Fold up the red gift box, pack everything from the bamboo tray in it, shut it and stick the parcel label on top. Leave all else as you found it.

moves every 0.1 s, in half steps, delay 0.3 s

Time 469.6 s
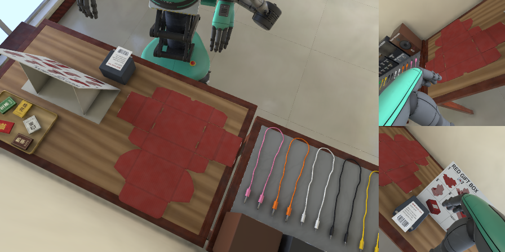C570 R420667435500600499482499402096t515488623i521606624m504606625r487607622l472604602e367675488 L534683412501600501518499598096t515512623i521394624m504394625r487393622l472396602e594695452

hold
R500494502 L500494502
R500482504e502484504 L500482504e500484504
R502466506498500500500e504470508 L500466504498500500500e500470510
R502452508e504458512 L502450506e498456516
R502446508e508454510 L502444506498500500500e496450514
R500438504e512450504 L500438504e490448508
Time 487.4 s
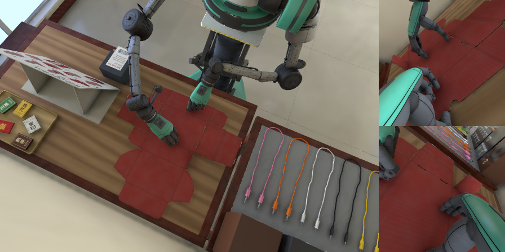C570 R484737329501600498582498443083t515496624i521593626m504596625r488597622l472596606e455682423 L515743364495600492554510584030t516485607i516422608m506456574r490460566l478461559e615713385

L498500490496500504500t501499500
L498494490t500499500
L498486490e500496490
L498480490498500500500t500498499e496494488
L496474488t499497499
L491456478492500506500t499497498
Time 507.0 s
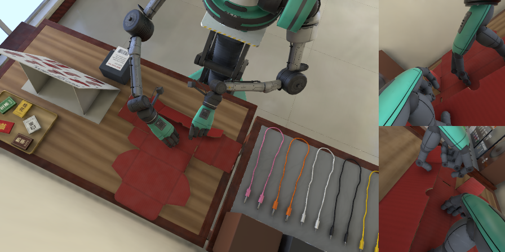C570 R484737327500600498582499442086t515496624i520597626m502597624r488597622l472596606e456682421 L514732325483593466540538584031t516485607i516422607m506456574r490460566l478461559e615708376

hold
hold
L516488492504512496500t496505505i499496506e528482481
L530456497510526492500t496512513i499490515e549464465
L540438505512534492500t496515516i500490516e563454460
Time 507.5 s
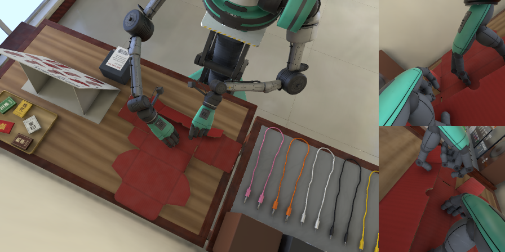C570 R484737327500600498582499442086t515496624i520597626m502597624r488597622l472596606e456682421 L514732326483593466540537584031t515485607i516422607m506456574r490460566l478461559e615708376

L544446519514536490500t498507512i500494510e567452470
L551460529512538490500t499499506i500498504
L555470531512540490500t502494502i500500501
L557482531512540490500t503494500
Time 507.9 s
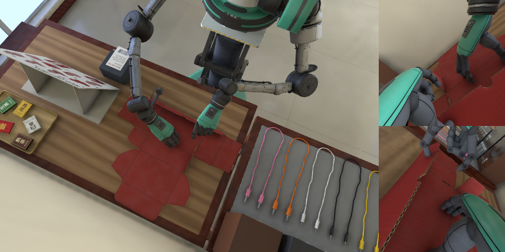C570 R484737327500600498582498443086t516495624i521596626m503596624r488597622l472596606e456682421 L520724327484595475554530579051t511499622i515411623m506456574r490460566l478461559e622702371

L557488531512538490500t504499499
L557496531510540492500t503502499
L557500529508540494500
L557504527508542494500
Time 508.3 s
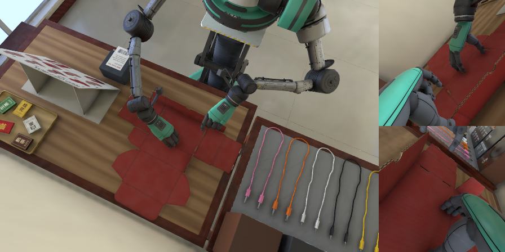C570 R484737327500600498582498443086t516495624i521597626m503596624r488597622l472596606e456682421 L531718333485598486574520564045t513494625i515410625m506456574r490460566l478461559e637692368

L555504527508542496500
L553504527506542496500
L551506527506540496500
L545514525506536496500
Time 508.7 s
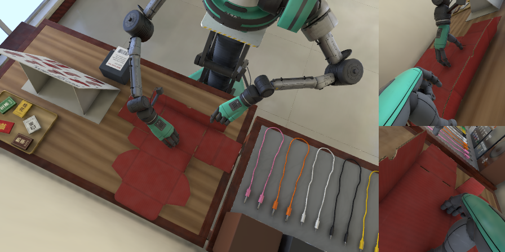C570 R484737327500600498582498443086t516495624i521597626m503596624r488597622l472596606e456682421 L543718339488599495590513542048t515496624i515410625m506456574r490460566l478461559e651680369

L541526521506534496500
L532546515506528496500
L522558507504520498500
L512544502
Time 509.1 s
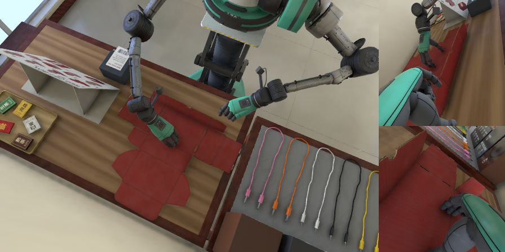C570 R484737327500600498582498443086t516495624i521597626m503596624r488597622l472596606e456682421 L552719345489599501598510519048t515496624i515410625m506456574r490460566l478461559e660668372

L504520500502504500500
hold
hold
hold
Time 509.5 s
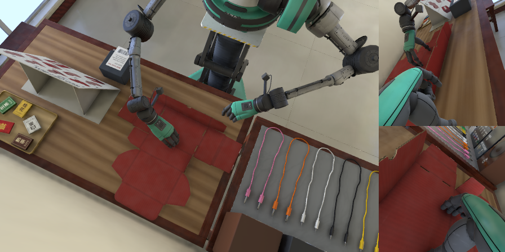C570 R484737327500600498582498443086t516495624i521597626m503596624r488597622l472596606e456682421 L557728347490599504599509507048t515496624i515410625m506456574r490460566l478461559e662668374

hold
hold
L498500496
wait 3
L498526490500494498500
L496550482502486498500
L493550472502478500500
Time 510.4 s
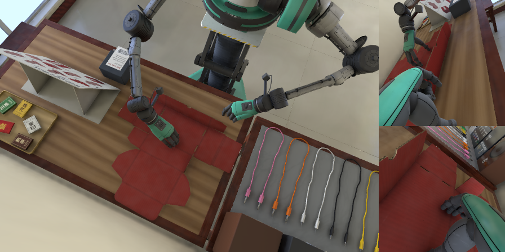C570 R484737327500600498582498443086t516495624i521597626m503596624r488597622l472596606e456682421 L557728347491599504599509507048t515496624i515410625m506456574r490460566l478461559e662668374

L491532464502472500500
L487514458500464500500
L481506456500460500500
L475500459500458500500
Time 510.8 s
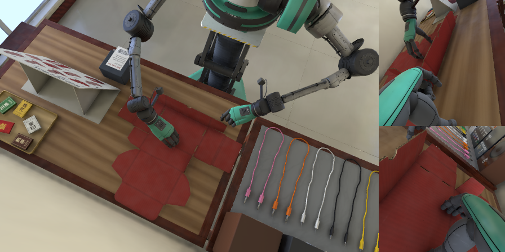C570 R484737327500600498582498443086t516495624i521597626m503596624r488597622l472596606e456682421 L556735343491599504598509517048t515496624i515410625m506456574r490460566l478461559e660671374

L471500463500456500500
L467498471500456500500
L463500477500456500500
L460498483502458500500i499498500
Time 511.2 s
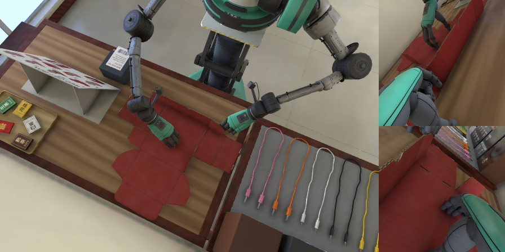C570 R484737327500600498582498443086t516495624i521597626m503596624r488597622l472596606e456682421 L553736336490599502590508543048t515496624i515411625m506456574r490460566l478461559e657676373

L456498487502458500500
L450496493502458498500i500497499e438556496
L446494497502456496500i500497499
L444490503502458496500
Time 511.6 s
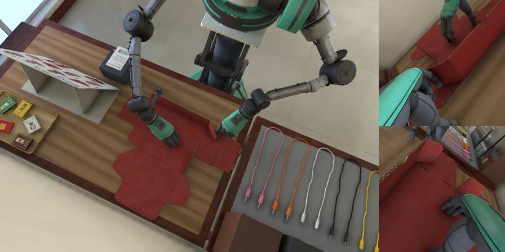C570 R484737327500600498582498443086t516495624i521597626m503596624r488597622l472596606e456682421 L546736332490599500573508567047t515496624i515411625m506456574r490460566l478461559e651686374

L444490509504458496500
L444488515504458496500
L446488515504462496500
L462492513502476496500
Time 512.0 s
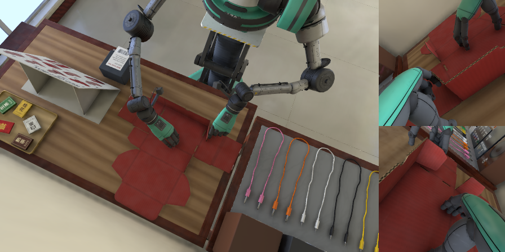C570 R484737327500600498582498443086t516495624i521597626m503596624r488597622l472596606e456682421 L536734332491600498551506586048t515496624i514409624m506456574r490460566l478461559e637697373

Li501500500
Li501501501
hold
Li500501500
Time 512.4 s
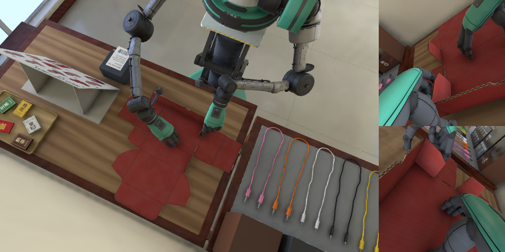C570 R484737327500600498582498443086t516495624i521597626m503596624r488597622l472596606e456682421 L528732334494600498530504595049t515496624i515409624m506456574r490460566l478461559e620704373

L494504500t500499499i500504495
L490506500502504496500t500494493i500509486
L486508502502506494500t501489484i501511483
L486508502502508494500t501490484i501510488
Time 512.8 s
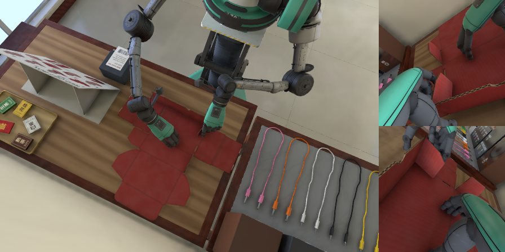C570 R484737327500600498582498443086t516495624i521597626m503596624r488597622l472596606e456682421 L528732334494600498530504595048t515496624i515410625m506456574r490460566l478461559e620705373

L486508502502508494500t501491489i501510495
L486508500502508494500t500495497i501510499
L484508500502508494500t499503502i501512500
L486508502502508496500t500498499i500504500
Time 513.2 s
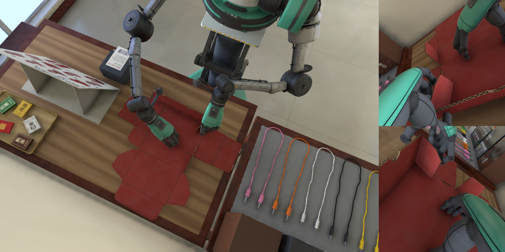C570 R484737327500600498582498443086t516495624i521597626m503596624r488597622l472596606e456682421 L526733335496600499533502594030t516485609i516424608m506456574r490460566l478461559e618705372

L486508502502506496500t501495498i500499499m500501500r500499499
L488506504500506496500t501489496i500501497m500500497r500500497l500500497
L490504504t502487496i501506496m500500497r500500497l501500497
L492502504500504500500m500500497r500500497
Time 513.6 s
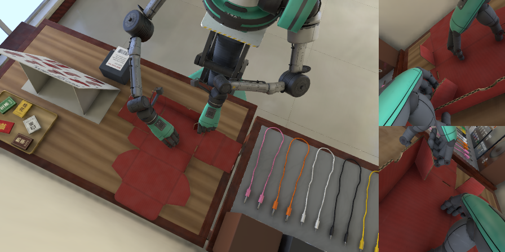C570 R484737327500600498582498443086t516495624i521597626m503596624r488597622l472596606e456682421 L524733335499600500537501593025t515485609i517435608m506456573r490460566l478461559e616704372

L492502504500504500500t503488497i501507498m500500497r500500497l501499498
L490500504500504500500t504489497i501506499m500500497r500500497l501499498
L490500506500504500500t504488497i501505500m500500497r500500497l500500498
L488500506m500500497r500500497l500500498
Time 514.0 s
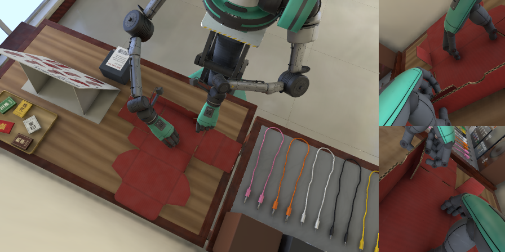C570 R484737327500600498582498443086t516495624i521597626m503596624r488597622l472596606e456682421 L523734337500600500540500592014t514476606i518438604m506456570r490460563l479461556e615704371

L488500504500502500500m500500497r500500497l500500498
L486500504500504500500m500500497r500500497l500499498
L486500504m500500497r500499497l500499498
L486500504498502500500m500500497l500499498
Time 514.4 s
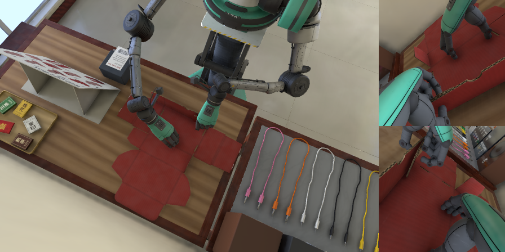C570 R484737327500600498582498443086t514494624i521596626m502596624r488597622l472596606e456682421 L523734338500600501543499590007t514472606i519444604m506456566r490458561l479460554e615704372

L484500504498502500500
L486498504498504500500t503500500i499495504m500502507r500504505l500502505
L486498504t503497500m500502509r500504507
Li499496503m500502509r500503507
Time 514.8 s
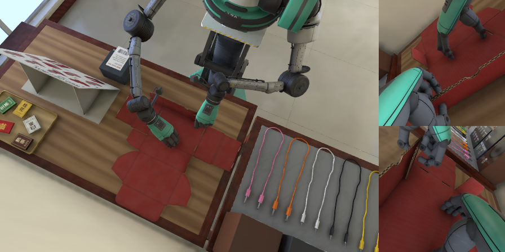C570 R484737327501600497582498443087t512494624i520596626m503596624r488597622l472596606e456682422 L522734340500600501545499589005t515469607i520444604m506454565r490456560l478459552e615705372

Lt503496498m500500507r500501505
Lt503495497m500500506r500500504l501500502
Lm500501506
Lt503495496i500499500
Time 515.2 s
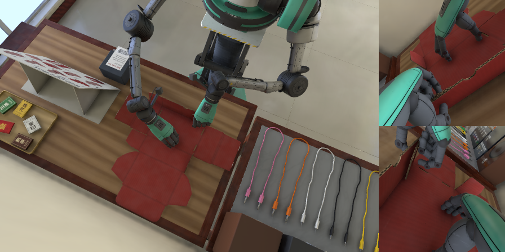C570 R484737327501600497582498443087t512494623i520596626m503596624r488597622l472596606e456682422 L520733341500600501546499589007t516469609i519439608m506456573r490460566l478461557e614705372

L496504496t502501497i499494500r500500499l500500501
L494504494t501508497i498488500m500502505r500500498l500500501
L492504492t500515499i498484500
L492504492t499519505i498483508m500501503r500500498
L494506492t497517514i498483516m500500503
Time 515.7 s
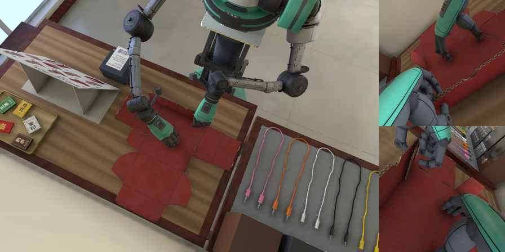C570 R484737327501600497582498443087t511494623i520596626m503596624r488597622l472596606e456682422 L520733341500600500546500589009t518470607i518437608m506456575r490460569l479461559e614705372

L494504492t499513516i499490515m500500503
L496504492t499506512
L496504492t499501505i500499502m500500501
L496502490
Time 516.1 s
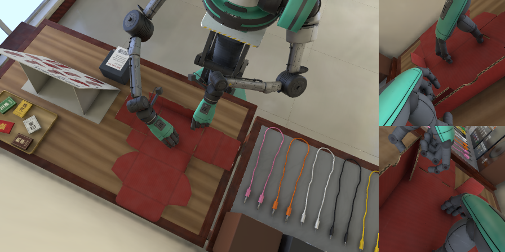C570 R484737327501600497582498443087t512494623i520596626m503596624r488597622l472596606e456682422 L519733340500600500546500589038t518489612i515416617m506458576r490460567l479461559e613705371

L494500492t498501500m500499500e496494490
L494500492t499502500
L494498492
L494498492
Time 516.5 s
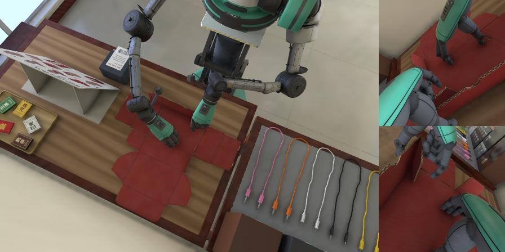C570 R484737327501600497582498443087t512494623i520596626m503596624r488597622l472596606e456682422 L518732339500600500546500589046t516495624i515411625m506458577r490460567l479461559e612704371

L494496492m500500499
L494496492
L494496492
L494498494t500499500m500500499
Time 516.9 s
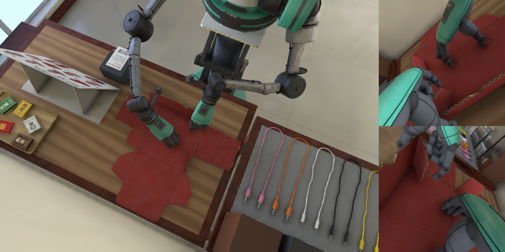C570 R484737327501600497582498443087t512494623i520596626m503596624r488597622l472596606e456682422 L517732338500600500546500589048t515497624i515410625m506457577r490460567l479461559e611703369

Lm500500498
hold
Lt501499500
hold
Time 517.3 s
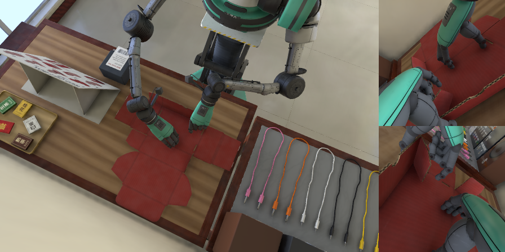C570 R484737327501600497582498443087t512494623i520596626m503596624r488597622l472596606e456682422 L516731337500600500546500589049t515497624i515410625m506457576r490460567l479461559e610703369

L502494498500502500500i500503495
L512466502500504500500i500509486
L524440505498508500500t500499500i501510488
L544438503498512500500t500492499i501503502m500500499r500500498l500500499
L564456496498514500500t500484494i501505505m500500497r500500497l501500497
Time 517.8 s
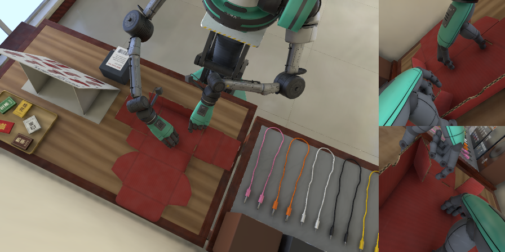C570 R484737327501600497582498443087t512494623i520596626m503596624r488597622l472596606e456682422 L516730337500600500547500588047t515496624i515411624m506457574r490460567l479461559e610703369

L584478486498516502500t500499496i500500497m500500501r500499500l501500500
L594492480496518502500t499501491i499500492r500500501l500500501
L595506474496518502500t499504492i499498492l500500502e623458519
L591518470498514502500t499499492i500501494
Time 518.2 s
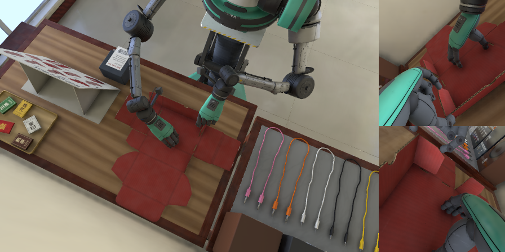C570 R484737327501600497582498443087t512494623i520596626m503596624r488597622l472596606e456682421 L526719338499600498554502584031t516485621i516422619m506457572r490460565l479461558e617700367

L579536460498510502500t501496492
L567552454500506500500t500497499i500502500
L553566449t501492498i501506498m500500497r500499498l500500498
L543572451502498498500t500498499i500501500m500500499r500499500l501500500
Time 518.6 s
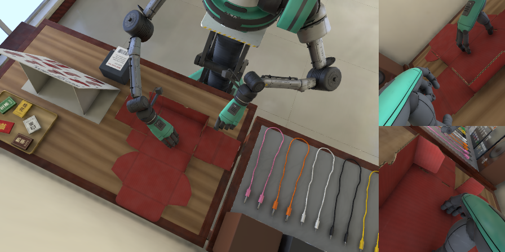C570 R484737327501600497582498443087t512494623i520596626m503596624r488597622l472596606e456682422 L543719334497600496562505578035t515489613i516421609m506457575r490460566l479461559e640693371

L531574455502496498500t501499497i500498500l500500501
L519572466m500500502r500500501l500500501
L509566476i500498500m500500501
L506556486
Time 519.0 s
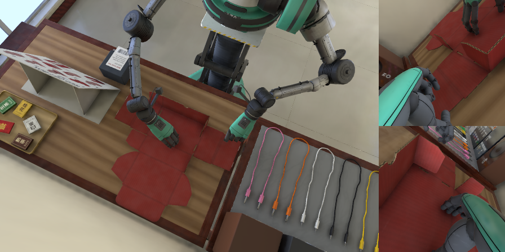C570 R484737327501600497582498443087t512494623i520596626m503596624r488597622l472596606e456682422 L555732324497600496564505577026t515482609i516425607m506457573r490459565l479461559e651688375

L502534492
hold
Lt499501500
hold
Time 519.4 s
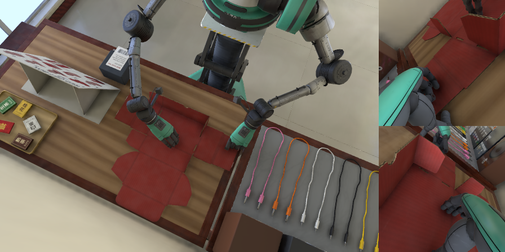C570 R484737327501600497582498443087t512494623i520596626m503596624r488597622l472596606e456682422 L557743320498600497563504577029t516484607i516422607m506457574r490459566l478461560e650690377

hold
R502530504 L498512496
R500530502 L496510494i499499501
R500530500 L494508490t499502500
L492508482t500501500
L491508478
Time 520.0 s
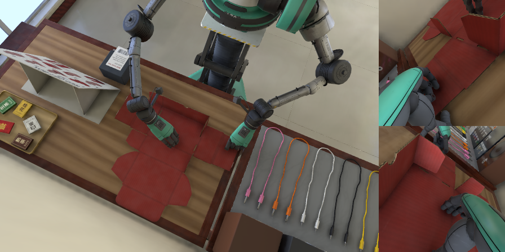C570 R484737327500600497582498443087t511494623i520597626m503596624r488597622l472596606e456682421 L557743320498600496563504577029t516483607i516423607m506457574r490459566l478461560e650691377

L491508478
L494508482
hold
Lt500499500
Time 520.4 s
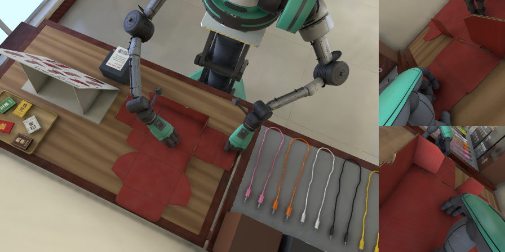C570 R484737326501600498582498443087t513493623i521596626m504595624r488597622l472596606e457682421 L556743318498600496563504577030t515484607i516422607m506457574r490459566l478461560e648691376

Lt500498500
hold
Lt500497499
L496506494
L496502494496498504500
L496496494492498506500t500497499
L496490496486500508500i500501500
L496482496478500511500
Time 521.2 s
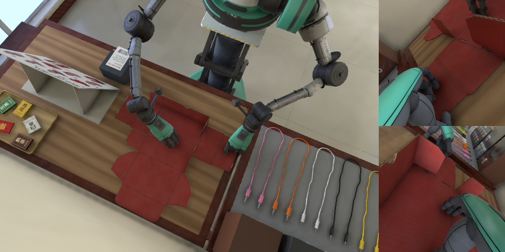C570 R484737326501600497582498443087t513493624i521596626m503595624r488597622l472596606e457682421 L556743316498600497563504577031t516486607i516422608m506457574r490459566l478461560e647692375

L498480500472500515500t499497499
L498478502468500517500
L498478502468502515500e525500533
L498476502470502513500
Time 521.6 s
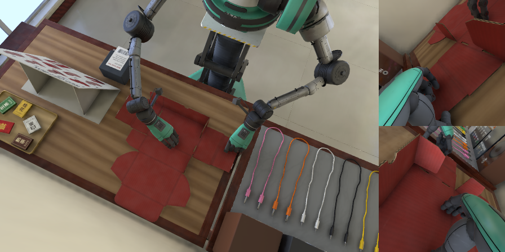C570 R484737326501600498582498443087t514493624i521596626m503595624r488597622l472596606e457682421 L555742316494599490563512577030t516484607i516422608m506457574r490459566l478461560e650692378

L498478500474502511500
L498486500484502506500t499499499
hold
hold
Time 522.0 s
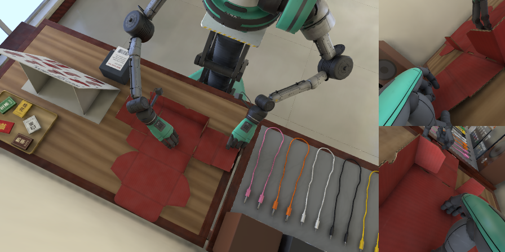C570 R484737326501600498582498443087t514493624i520596626m503595624r488597622l472596606e457682421 L555737316483593468561536571029t516483607i516422608m506457574r490459566l478461559e654692385

L496498496
L488478498494504492500t500500499
L478458501488508484500
L470444505483508478500t500501500
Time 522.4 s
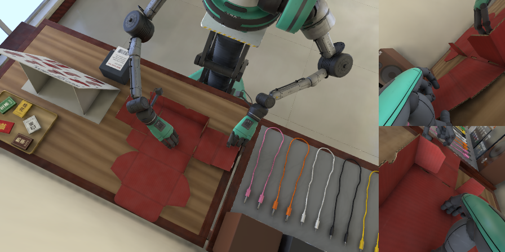C570 R484737326501600498582498443087t514493624i520596626m503595624r488597622l472596606e457682421 L555735316480590461560542568028t516483606i516422608m506457574r490459566l478461559e655693387

L466444507485508474500
L462450513489506472500
L460454515491506470500t500501500
L456460517493506470500
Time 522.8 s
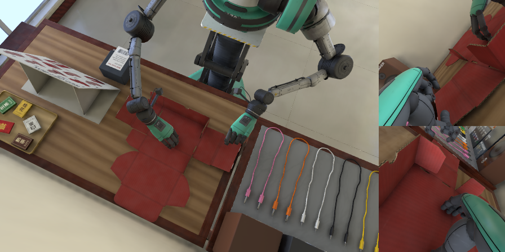C570 R484737326501600497582498443087t514493624i520596626m503595624r488597622l472596606e457682421 L553729317485589457565542563028t516483606i516422608m506457574r490459566l478461559e654692384

L452464519493506470500
L449468521493506470500
L447472521493506470500
L445476521493506470500
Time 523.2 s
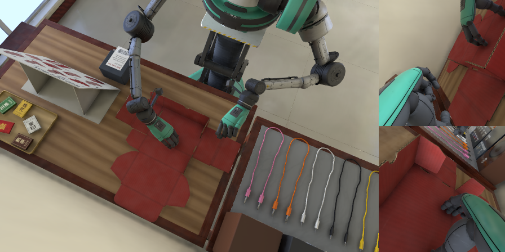C570 R484737326501600498582498443087t514493624i520596626m503595624r488597622l472596606e457682421 L545718320502586449576532556029t516484607i516422608m506457574r490459566l478461559e645695377

L443482523493506470500
L441486526493508472500
L445490523493506474500
L462496515496504482500
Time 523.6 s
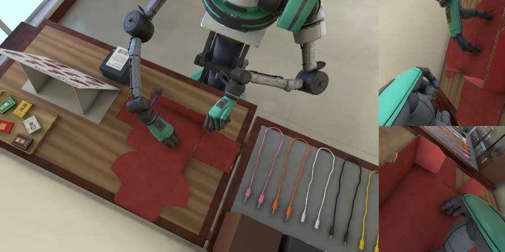C570 R484737326501600498582498443087t514493624i520596626m503595624r488597622l472596606e457682421 L535712324517582445584518552029t516484607i516422608m506457574r490459566l478461559e629699370

hold
L498502498
hold
hold
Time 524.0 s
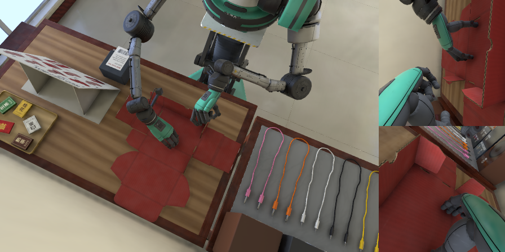C570 R484737326501600498582498443087t514493624i520597626m503595624r488597622l472596606e457682421 L526709329528575440588505548029t516484607i516422608m506457574r490459566l478461559e613700366

hold
hold
L500504496
hold
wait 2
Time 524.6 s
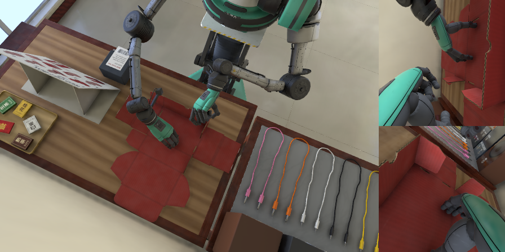C570 R484737326501600498582498443087t514493624i520597626m503595624r488597622l472596606e457682421 L525709329528575440588505548029t516484607i516422608m506457574r490459566l478461559e613700366

L520508493506494512500
L542514491515488524500e558502515
L558516491519484530500
L558516491519484530500
